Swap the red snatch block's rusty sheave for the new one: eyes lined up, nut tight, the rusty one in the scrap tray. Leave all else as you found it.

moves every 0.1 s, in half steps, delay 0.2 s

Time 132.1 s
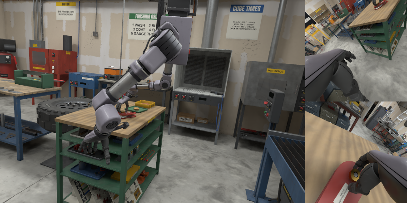C512 R446621674500600502434502425045t515517624i523576626m505577626r487577622l466577609e525544661 L458603435506600499567496426096t515520618i527387620m505385621r483386617l459390598e515488428

R496496500498384497500
R497496499498384497500
R498496497499400498500
R500496496501424497500t500502500i500498500m500497500r500498500l501497500
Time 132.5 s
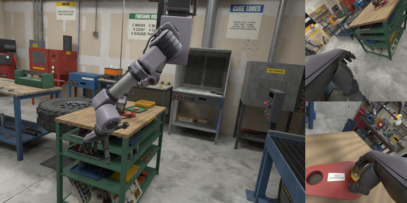C512 R446621675499600501514501401045t515517624i523576626m505577626r487577622l466577609e495537657 L458603435506600499567496426096t515520618i527387620m505385621r483386617l459390598e515488428

R501498497502456496500t500505500i499494500m500494500r500495500l501494500
Rt500505500l501494500
Rt500505500i499494500m500494500r500495500l501495500
R501500502499504498500t500505500i500499500r500495500
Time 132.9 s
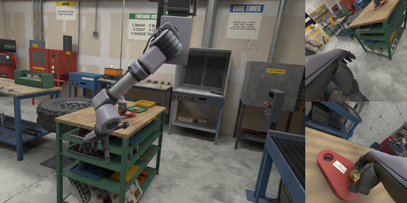C512 R445620674499600500557501418038t515520625i523573626m505573626r487574622l466573609e483531652 L458603435505600499567496426096t515520618i527387620m505385621r483386617l459390598e515488428

R501500502500528500500t501503499i500497499m500499499r500495500l501496500
R499498503500560500500t502516496i499491498m500496498r500495500l501496500
R503502501500590500500t503526491i499482495m500492497
R499500503501608502500t504531489i498481495m500490497
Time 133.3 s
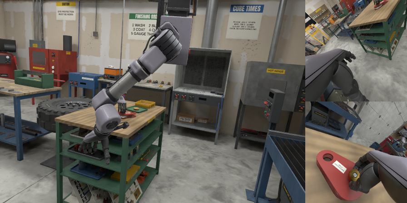C512 R445620674500600501545501411033t515524624i523572626m505571626r487568622l468568609e490534655 L458603435505600499567496426096t515520618i527387620m505385621r483386617l459390598e515488428

R500500500499616503500t503529490r500499500
R500500500498616504500t503527491
R500498500498620504500t503525492i499482495m500491497
R499500498499616503500t503521493i499485496m500492497
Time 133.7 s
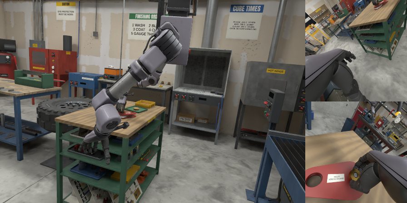C512 R446621674501600501467502405029t515526624i523571626m505570625r488565622l468566609e519543662 L458603435506600499567496426096t515520618i527387620m505385621r483386617l459390598e515488428

R499500498499614503500t503517495i499488497m500493498
R499500498499610503500t502513497i499490498m500495499
R499500498499606503500t502513497
R499498498502602503500
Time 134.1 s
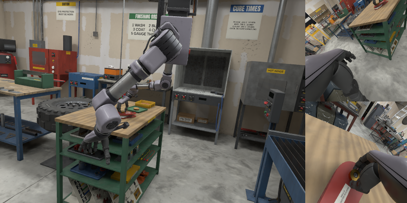C512 R446621674501600500407501463030t515525624i523571625m505570625r488565622l468566609e540548655 L458603435506600499567496426096t515520618i527387620m505385621r483386617l459390598e515488428

R500500500503600501500t502513497
R499500498503602501500
R497500499503606501500t502514496
R497500499503608501500
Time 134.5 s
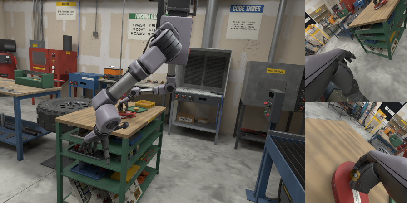C512 R446621674501600499407501538031t515525624i523571626m505570625r488565622l468566609e542553637 L458603435506600499567496426096t515520618i527387620m505385621r483386617l459390598e515488428

R497500499503616501500
R498500501503616501500t502518495i499489497m500495498
R498500501502616499500t502521495i499487497m500494498
R498498501502620499500t503522494
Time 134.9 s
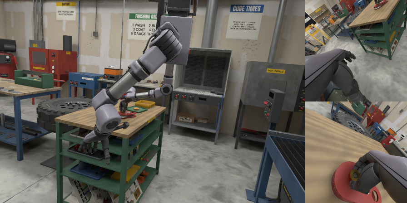C512 R446621674499600499464500593030t514524624i523570626m505569625r488565622l468566609e529554626 L458603435506600499567496426096t515520618i527387620m505385621r483386617l459390598e515488428

R498498501501620497500
R498500501499618498500t504521494
R498500501499618498500t504519495i499489497m500495498
R498498501499620498500t504517495
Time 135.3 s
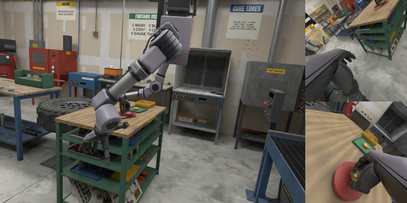C512 R445621674499600500548501587030t514525624i523570626m505570625r488565622l468566609e505549626 L458603435505600499567496426096t515520618i527387620m505385621r483386617l459390598e515488428

R500498500499612498500t504516496
R500498500499594498500t504517496
R500498500499570498500t502511497i499492498m500496499
R500498500499538498500t500503500i500498500m500499500
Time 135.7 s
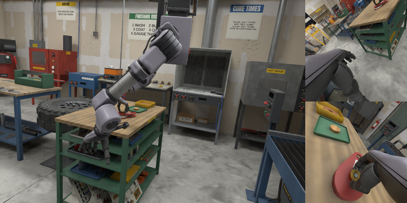C512 R445621674499600501598501522030t514525624i523570625m505570625r488565622l468566609e485538636 L458603435505600499567496426096t515520618i527387620m505385621r483386617l459390598e515488428

Rt499500500i500501500m500501500
Rt500499500r500501500l500501500
Ri500501500m500501500r500502500l500502500
Rt500499500m500501500
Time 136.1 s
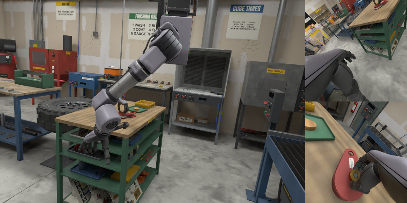C512 R445621674500600501600500498034t513523624i523572626m505571625r488565622l468566609e481534639 L458603435506600499567496426096t515520618i527387620m505385621r483386617l459390598e515488428

Rt500497500i500503500m500504500r500504500l499504500
Rt501494500i501505500m500505500r499508500l498508500
Rt501495500r499509500l498508500
Ri500502500l499506500
R500500500500488500500
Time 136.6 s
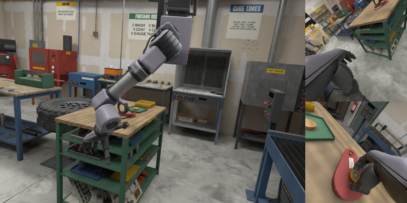C512 R445621674500600501600500498042t514519624i523576626m505576625r487572622l467573609e481534639 L458603435506600499567496426096t515520618i527387620m505385621r483386617l459390598e515488428

R500500500500460500500i500499500
R502502499500428500500
R502502499500404500500
R501502497500388500500
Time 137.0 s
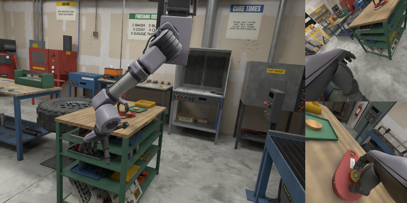C512 R445621674500600500598500518045t514517624i523577626m505577625r487576622l466577609e487539634 L458603435506600499567496426096t515520618i527387620m505385621r483386617l459390598e515488428

R502500499503384501500
R502500499503382501500
R503500501501382502500
R500500500501382502500
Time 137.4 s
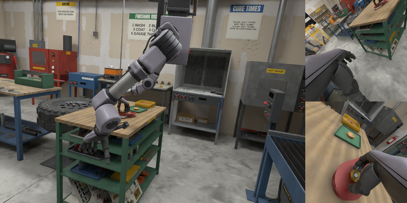C512 R445621674500600500553500585045t514517624i523576626m505577625r487576622l466577609e509551625 L458603435506600499567496426096t515520618i527387620m505385621r483386617l459390598e515488428

R501500502501384502500
R500500500501382502500
R501500502501382502500
R501498502499384503500
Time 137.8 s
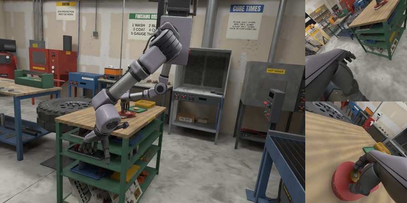C512 R446621674501600500470501595045t514517624i523576626m505577625r487576622l466577609e531554627 L458603435506600499567496426096t515520618i527387620m505385621r483386617l459390598e515488428

R501498502499392503500
R499498503499398503500
R499498503498398501500
R499498503498398501500
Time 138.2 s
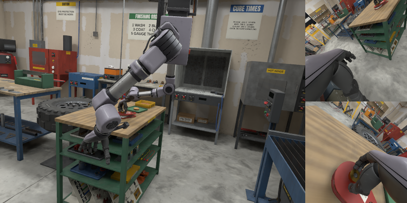C512 R446621674501600501409501541045t514517624i523576626m505577625r487576622l466577609e542552640 L458603435506600499567496426096t515520618i527387620m505385621r483386617l459390598e515488428

R498498501498394501500
R497496502496394500500
R497496502496392500500
R497496502497388499500
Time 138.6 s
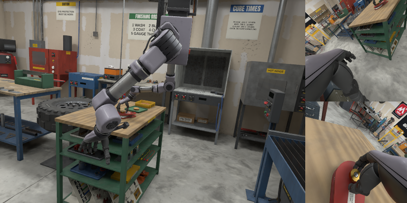C512 R446621674501600502406501466045t514517624i523576626m505577625r487576622l466577609e537547657 L458603435506600500567496426096t515520618i527387620m505385621r483386617l459390598e515488428

R497498499497384499500
R496498500497382499500
R497498499499384498500
R497496499501382497500
